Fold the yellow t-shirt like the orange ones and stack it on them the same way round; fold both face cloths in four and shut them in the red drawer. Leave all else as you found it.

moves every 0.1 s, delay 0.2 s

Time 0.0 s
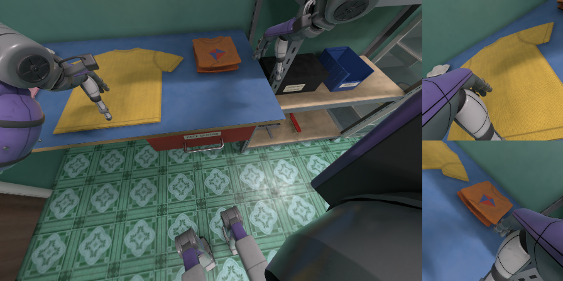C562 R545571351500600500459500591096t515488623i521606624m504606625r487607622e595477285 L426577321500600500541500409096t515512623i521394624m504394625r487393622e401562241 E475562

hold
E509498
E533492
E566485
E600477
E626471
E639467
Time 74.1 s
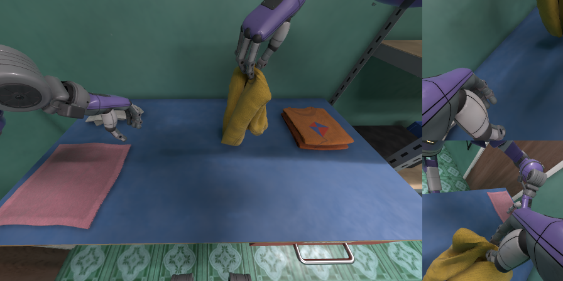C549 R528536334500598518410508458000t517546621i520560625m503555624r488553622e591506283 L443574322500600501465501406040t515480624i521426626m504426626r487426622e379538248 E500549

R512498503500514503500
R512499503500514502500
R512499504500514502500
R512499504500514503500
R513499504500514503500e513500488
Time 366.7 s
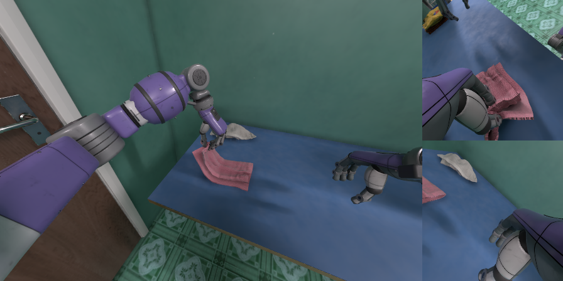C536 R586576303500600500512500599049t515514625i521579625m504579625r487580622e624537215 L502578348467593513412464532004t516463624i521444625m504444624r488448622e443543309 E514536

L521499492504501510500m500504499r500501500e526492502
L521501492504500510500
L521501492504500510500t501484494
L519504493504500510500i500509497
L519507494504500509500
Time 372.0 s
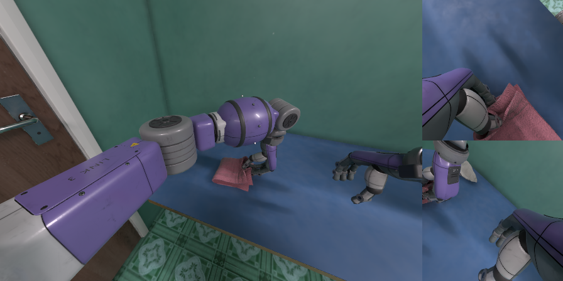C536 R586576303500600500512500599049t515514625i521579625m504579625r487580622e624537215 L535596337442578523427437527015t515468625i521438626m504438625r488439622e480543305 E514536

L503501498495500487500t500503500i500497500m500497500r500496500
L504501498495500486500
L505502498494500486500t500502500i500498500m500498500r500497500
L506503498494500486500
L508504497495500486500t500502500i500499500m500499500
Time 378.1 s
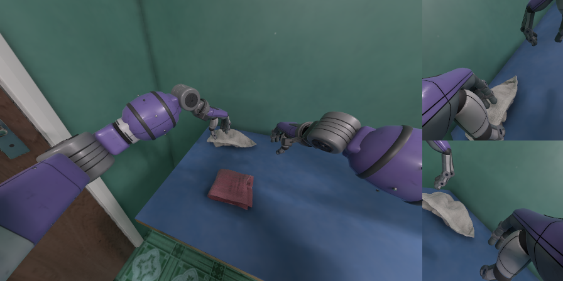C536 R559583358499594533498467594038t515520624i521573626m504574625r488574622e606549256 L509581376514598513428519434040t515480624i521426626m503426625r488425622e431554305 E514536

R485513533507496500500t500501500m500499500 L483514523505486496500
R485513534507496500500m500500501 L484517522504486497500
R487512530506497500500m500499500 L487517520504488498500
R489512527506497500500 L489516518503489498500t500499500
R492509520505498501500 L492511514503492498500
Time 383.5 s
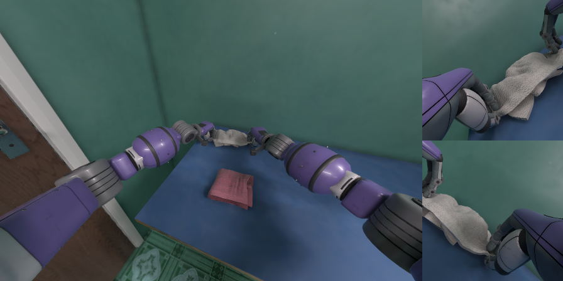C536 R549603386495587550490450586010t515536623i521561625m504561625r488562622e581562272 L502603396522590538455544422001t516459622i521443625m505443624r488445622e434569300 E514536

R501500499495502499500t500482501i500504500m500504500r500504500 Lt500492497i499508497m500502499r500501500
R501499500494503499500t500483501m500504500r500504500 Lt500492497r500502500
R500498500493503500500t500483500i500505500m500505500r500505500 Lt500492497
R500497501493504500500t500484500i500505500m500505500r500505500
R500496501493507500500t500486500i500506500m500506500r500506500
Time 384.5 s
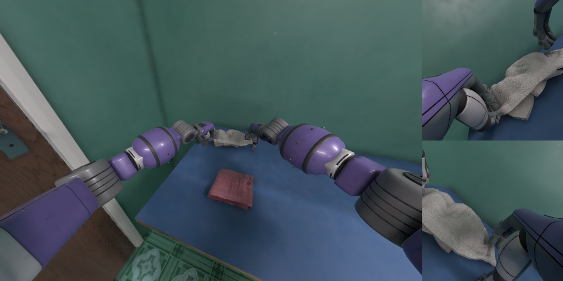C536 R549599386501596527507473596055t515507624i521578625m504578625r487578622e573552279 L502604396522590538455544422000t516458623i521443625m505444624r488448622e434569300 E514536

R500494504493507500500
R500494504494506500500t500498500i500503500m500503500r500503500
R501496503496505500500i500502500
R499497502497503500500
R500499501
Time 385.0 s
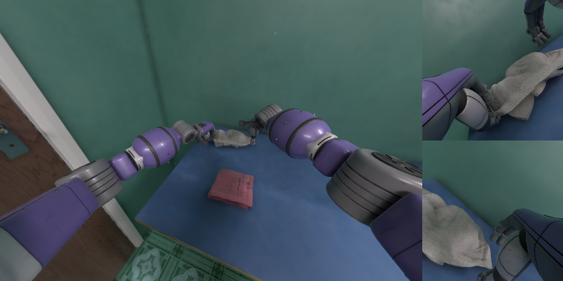C536 R550596388503599515519485597058t515510624i521583625m504584625r487584622e561547284 L502604396522590538455544422000t516458623i521443625m505444624r488448622e434569300 E514536

hold
hold
hold
R500500499 L500501499
R499500497 L499501497 B503500500
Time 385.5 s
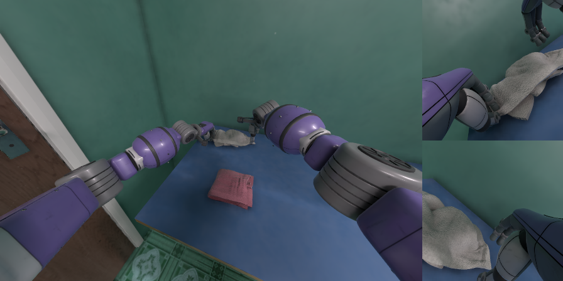C536 R549596388503599513520486597059t515509624i521584625m504584625r487585622e559546284 L502604396522590538455544422000t516458623i521443625m505444624r488448622e434569300 E514536

R499500494 L498500494 B506500500
R498501491 L498501491 B510500500
R498501489 L497501489 B512500500
R497500489 L497501489 B513500500
R497500490 L498500490 B511500500
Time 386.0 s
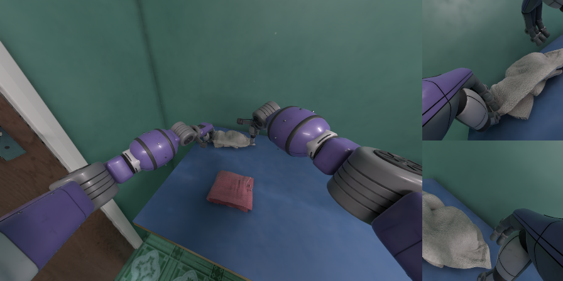C536 R549595384503599514520486597059t515509624i521584625m504584625r487585622e566547282 L501604392522590538455544422000t516458623i521443625m505444624r488448622e431571298 E514536

R497500492 L498500492 B509500500
R499500494e507498498 L499500495 B505500501
Re504497499
hold
hold
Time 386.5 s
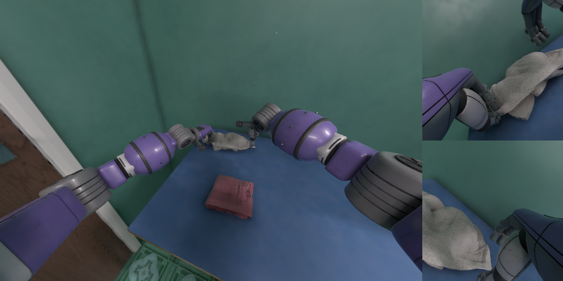C536 R548596380503599514520486597059t515509624i521584625m504584625r487585622e571547281 L500604389522590538455544422000t516458623i521443625m505444624r488448622e428572296 E514536

L500500500
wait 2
R500500500500498500500t500501500r500499500
R500500500500495500500t500503500i500498500m500498500r500498500
R500501500499492500500t500506500i500497500m500499500
R499502501499490500500t500503500i500498500m500498500r500498500
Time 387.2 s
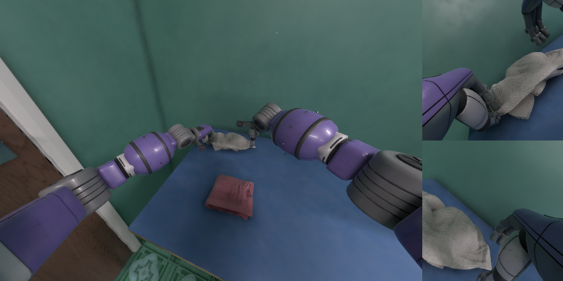C536 R548595380503599513517486598058t515510624i521584625m504584625r487584622e572547280 L500603389522590538455544422000t516458623i521443625m505444624r488448622e428572296 E514536

R499503501499488500500t500502500i500499500m500499500r500497500
R499504501499486500500t500506500i500496500m500497500r500495500
R499505501499485500500t500503500m500495500
R499506501499486500500t500503500i500498500m500499500r500496500
R499508501499489500500t500507500i500496500m500497500
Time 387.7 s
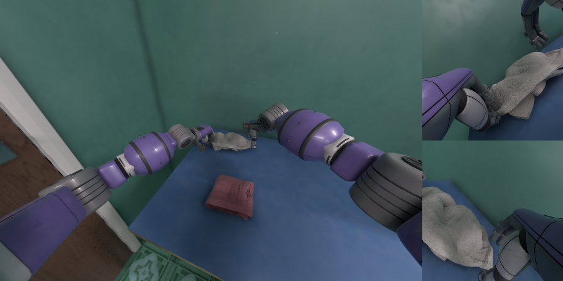C536 R547597381500599512497488599049t515516624i521579625m504581625r487579622e572549280 L500603389522590538455544422000t516458623i521443625m505444624r488448622e428572296 E514536

R499508501499493500500t500502500i500497500m500496500
R500509500499496500500t500502500m500498500
R500510500t500498500i500499500m500498500r500499500
R500509501
R499507501
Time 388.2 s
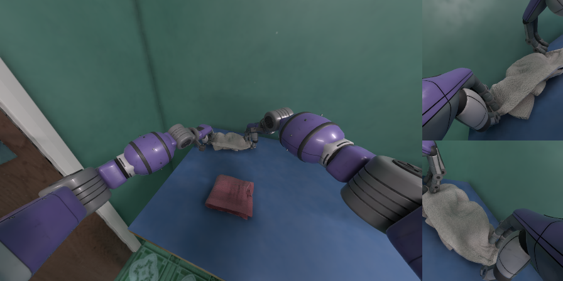C536 R547602381498599510482490598040t515520624i521575625m504576625r488576622e570551280 L500603389522590538455544422000t516458623i521443625m505444624r488448622e428572296 E514536

hold
hold
hold
R501502500t501501500i500499500r500495500
Rt501506500i500496500m500498500r500494500
Rt501511498i500494499m500497499
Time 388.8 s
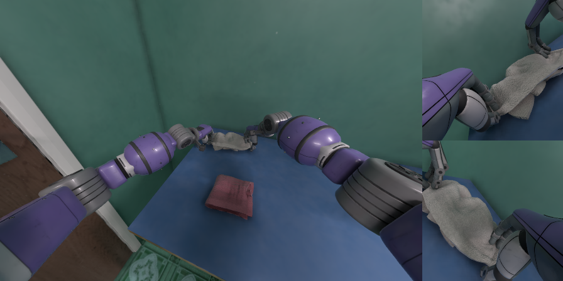C536 R547603381498599510482490598040t515519624i521575625m504575625r488574622e569551281 L500603389522590538455544422000t516458623i521443625m505444624r488448622e428572296 E514536

R500503500501500500500i500495499m500497499r500497500
R500502501502500500500t501512498i500493499m500495499r500497500
hold
R500501500502500501500t500507499i500495499m500496500r500497500
R500501500502500501500t500505499i500495499m500496500r500496500
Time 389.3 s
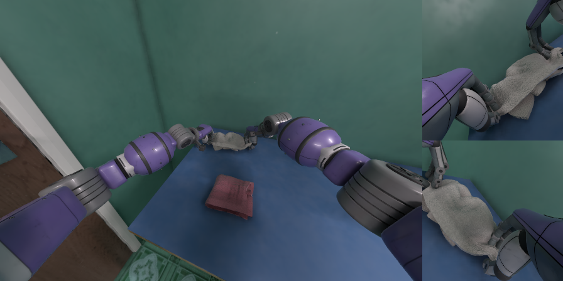C536 R547604382498599511482488598019t516534622i521566624m504569624r488568622e569552280 L500603389522590538455544422000t516458623i521443625m505444624r488448622e428572296 E514536

R501501500502500500500t500504499m500496500
R501501500502500500500t500504499i500496500m500496500r500497500
R500501499503500501500m500497500r500497500
R500501499503500501500t500504500i500496500m500497500
R500501500503500501500t500504499i500496499m500497500r500497500
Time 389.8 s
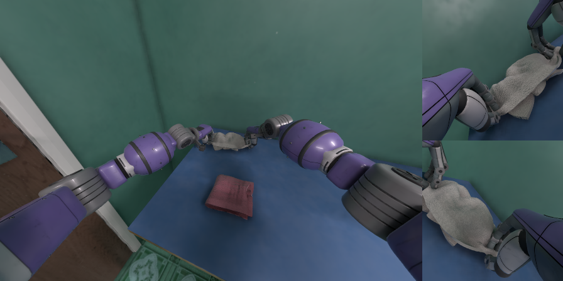C536 R547604381497599517482483597009t516538621i521561624m504564624r488562622e572554279 L500603389522590538455544422000t516458623i521443625m505444624r488448622e428572296 E514536

R500501500504500501500t500504499i500495499
R500501500504500501500t501505499i500494499m500497500r500497500
R500502499505500501500
R501502499506500501500t501505499m500497499r500498499e510503495
R500502499506500501500t501505499i499494498r500498499
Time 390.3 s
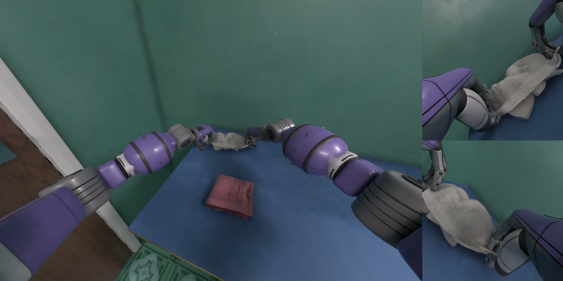C536 R547604382495597524483475595004t515541621i521560625m504560624r488558622e576556277 L500603389522590538455544422000t516458623i521443625m505444624r488448622e428572296 E514536

R500501500504500500500t501504499r500498500
Rt501502500i499495499m500498500
Rt501500500i500496499m500499500
Rt501498501i500497500r500499500
R500502500t501499501i500497499m500499500
Rt502504499i500494498m500498499r500499500
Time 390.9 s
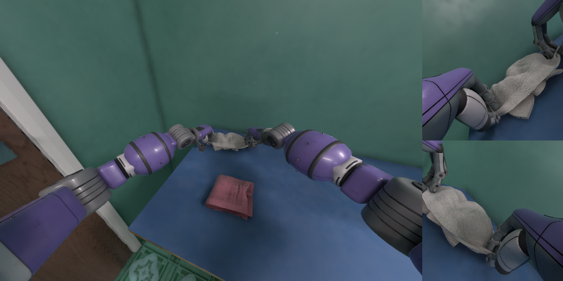C536 R547604382495596529483470594002t514541622i521559625m504559624r488556622e579557275 L500604389522590538455544422000t516458623i521443625m505444624r488448622e428572296 E514536

Rt502507498i500493497m500497499r500499500
Rm500497499r500499500
Ri499493498
hold
Rt502507498m500497499r500499500
hold
Rm500496499
Ri500492497r500499500
Rt502508497
L500500500
R500500499500501500500 L500498500
R500498499499502500500 L499497500
R500494498499503500500 L499494500499500501500
R500490497499503500500 L499491499498500501500
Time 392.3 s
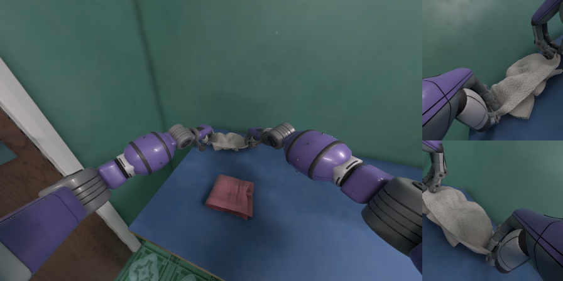C536 R547604381495596529484471594001t514542622i522558625m504558625r488554622e579557275 L500603389522590538455544422000t516458623i521443625m505444624r488448622e427572296 E514536

R500488496499504500500 L499489499498500501500
R500487496499505500500i499493498 L499489498498500502500
R500487495499505500500 L499489499497500502500
R500487494498505500500 L499488499497500502500
R500488493498506500500r500499500 L499488499496500502500
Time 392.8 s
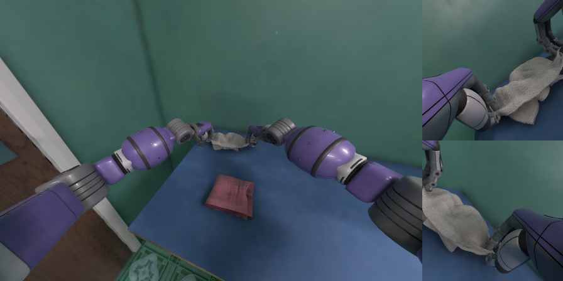C536 R547598379498596527492472596001t514542622i521557625m504557625r488553622e582555274 L499598388520592534454539420000t516458623i521443625m505444624r488448622e427568298 E514536

R500488493498506500500 L499488499496500502500
R500489493499505500500 L499489500496500502500
R500490494499504500500 L499491500497500502500
R500493495499503500500 L499493500498500501500
R500496496499503500500 L499495500499500501500
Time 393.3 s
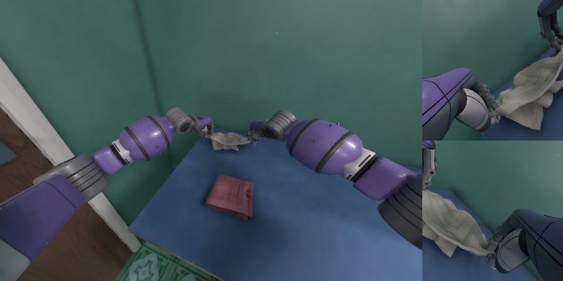C536 R547592376500597525500475597001t514541622i521557625m504557625r488553622e584552274 L498592387516594528453533418000t516458623i521443625m505444624r488448622e427564300 E514536

R500498498 L499497500
Ri499493497
hold
hold
Ri500493498
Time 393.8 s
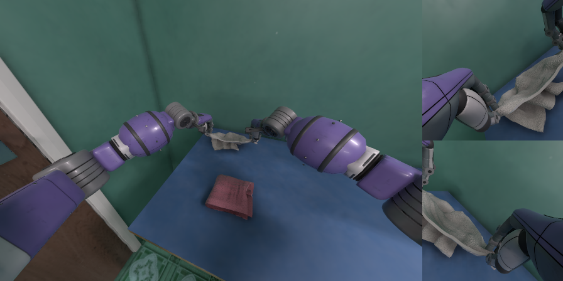C536 R547590374501597524503476597001t514541622i521557625m504557625r488553622e584552274 L498591387515595527453531418000t516458623i521443625m505444624r488448622e428563301 E514536

hold
R500497499e502495500 L500497500499500500500
R500493497499501500500 L500492499498500501500
R500486496498502500500m501497499 L500486499498500501500
R499482495497503500500 L500481499497500502500
R498477493496504500500 L500476498496500502500
R499474492496504500500t502509497m500497499 L500474497495500503500
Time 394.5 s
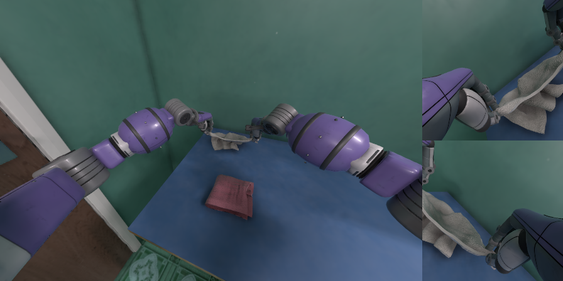C536 R547585373501598522506478597000t514541622i521557625m504557625r488553622e585548274 L498585387514596524452528417000t516458623i521443625m505444624r488448622e428560302 E514536

R499472491495504501500 L499472497494500503500
R499473491495504500500 L498472497494500503500
R499473491495503500500i499493498 L498473496495500503500
R499473490495502501500e500480502 L499473495495501504500i500508498
R499472490495502501500m500497499r500499500 L500472494494501504500e507477506
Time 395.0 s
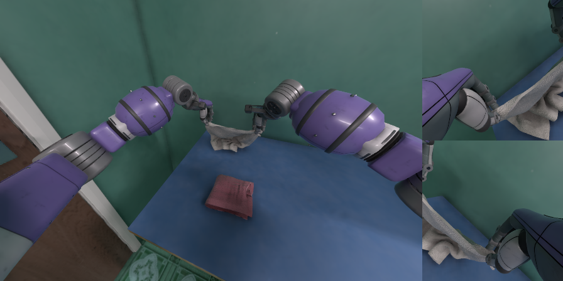C536 R546571368502599513513487598001t514541623i521556625m504557625r488552622e584541275 L497571385509599515451517415000t516458623i521443625m505445624r488448622e432551306 E514536

R500472490495502501500t503510497i500493497 L501472493494502504500
R500473490494501501500m500497499 L501473492494501503500t501491497i500508497m500502500
R500474489494501501500 L501474491494501503500
R500474488495501500500t502510496i499492497 L501474491495501503500
R500475488495501500500 L501475490495501503500i499509497r500501500
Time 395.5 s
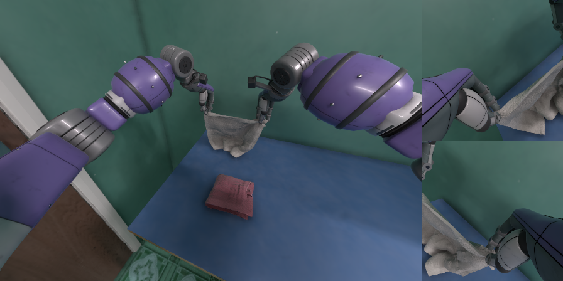C536 R546556362500600504516497599000t514541623i522556625m504556625r488552622e584531276 L497556380502600504448504415000t516458623i522443625m505446624r488448622e436539308 E514536

R501476487494501501500 L502475489495501503500
R502476486494500501500 L502476488495500503500
R503476486495500501500m500496499 L503477486495500503500t500490497
R503476485495500501500 L503477485495500503500m500501500
R503478485495500501500 L504479486496500503500t500490496
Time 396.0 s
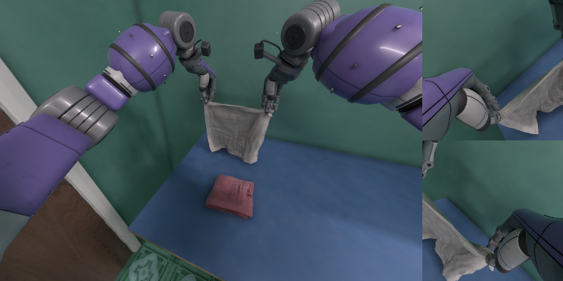C536 R547543354499600494517506598000t514541623i521556625m504556625r488552622e583523276 L498543374497600495447494415000t516458623i521444626m505446624r488449622e441530309 E514536

R503481487495500501500t503511496 L504481487496500503500i499510497m500502500r500501500
R503486490496500500500e500489497 L503486490497500502500t500490496m500502499
R502491493497500500500e501489496 L502491493498500501500
R501495496e500495499 L500495496r500501500
R501498498 Li499510496
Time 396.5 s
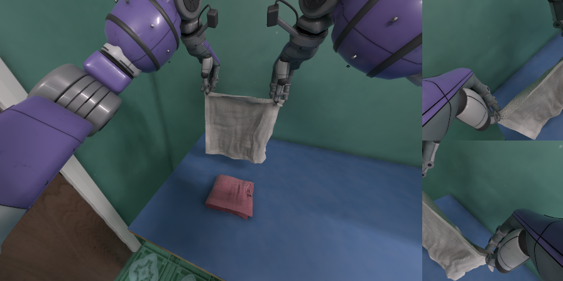C536 R548534348498599487517514598000t514541623i521556625m504555625r488552622e583517274 L499534367493599489448487416000t516457623i521444626m504447624r488450622e445523309 E514536

R500499500
L500502500
hold
hold
hold
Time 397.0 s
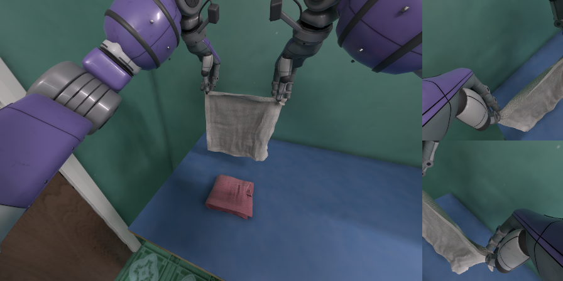C536 R548534347498599486517514598000t514541623i521556625m504555625r488552622e583517274 L499534367493599488448486416000t516457623i521444626m504447624r488450622e445523309 E514536

hold
hold
hold
hold
hold
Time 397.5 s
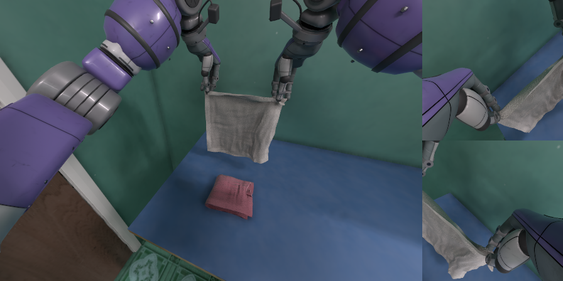C536 R548534347498599486517514598000t514541623i521556625m504555625r488552622e583517274 L499534367493599488448486416000t516457623i521444626m504447624r488450622e445523309 E514536

hold
hold
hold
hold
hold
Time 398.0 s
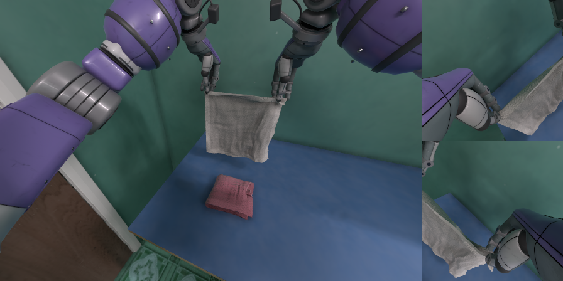C536 R548534347498599486517514598000t514541623i521556625m504555625r488552622e583517274 L499534367493599488448486416000t516457623i521444626m504447624r488450622e445523309 E514536

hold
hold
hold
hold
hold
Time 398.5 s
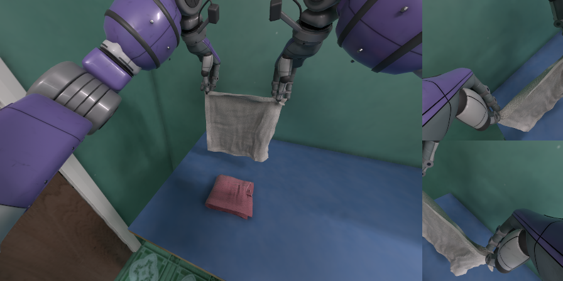C536 R548534347498599486517514598000t514541623i521556625m504555625r488552622e583517274 L499534367493599488448486416000t516457623i521444626m504447624r488450622e445523309 E514536

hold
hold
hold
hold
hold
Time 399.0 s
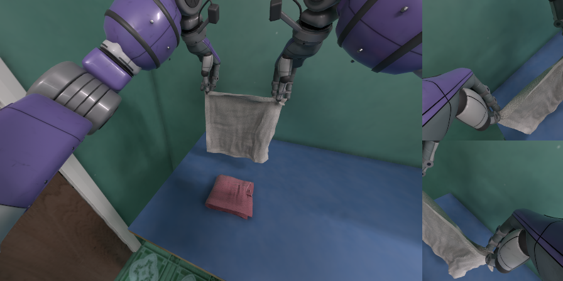C536 R548534347498599486517514598000t514541623i521556625m504555625r488552622e583517274 L499534367493599488448486416000t516457623i521444626m504447624r488450622e445523309 E514536

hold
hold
R504500497 L504500498
R509500495 L509499495
R516499492 L516499491
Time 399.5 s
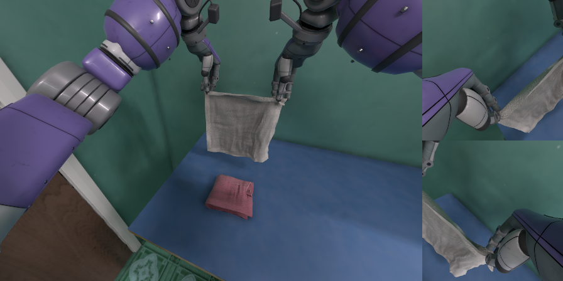C536 R549534347498599486517514598000t514541623i521556625m504555625r488552622e583517274 L500534367493599488448486416000t516457623i521444626m504447624r488450622e445523309 E514536

R520499489 L521499488499500501500
R524499485499500500500 L525500485
R526499483 L526499484e512495501
R527499482499500500500 L527499482499500500500
R527500481e523502481 L527499481
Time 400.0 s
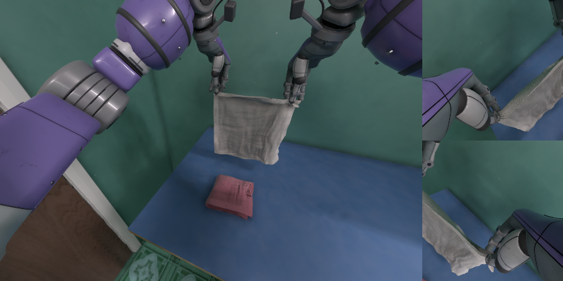C536 R559534340498599486517515597000t514541623i521556625m504555625r488552622e592519268 L511534360492599487448485416000t516457623i521444626m504447624r488450622e451523309 E514536

R527500480498500501500 L527499481499500500500
R526499481 L525500481
R525500481 L525500480499500501500
R525500480499500500500 L525500480e513495497
R525500479 L525499479e511488497
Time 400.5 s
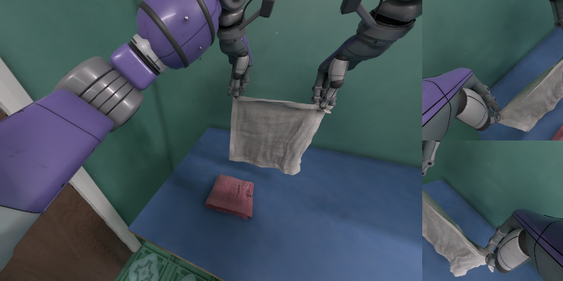C536 R573534330497599484517516597000t514541623i521556625m504555625r488552622e603521259 L525534349491599486448483416000t516457623i521444626m504447624r488450622e459522309 E514536

R524500479499500500500 L524500479499500500500e508484496
R524500478498500500500 L524500478e507482495
R524501477 L524501477499500500500e511485495
R524501476 L524501476499500501500
R523501476499500500500 L524501476
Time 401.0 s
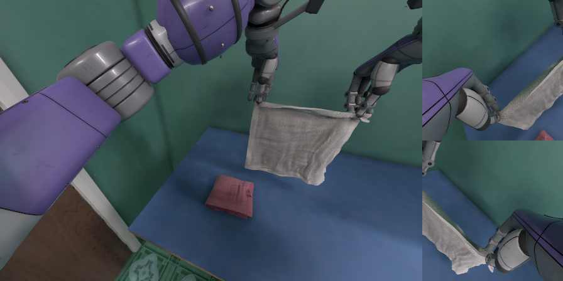C536 R587534318497598482517518597000t514541623i521556625m504555625r488552622e612524248 L538534338491598485448482416000t516457623i521444626m504447624r488450622e464514306 E514536

R522502475 L522502475499500500500
R520502474498500500500 L520502474e512492495
R518502474 L518502474499500500500e509488494
R515502474 L515502474499500501500
R512503473498500501500 L512503473498500501500
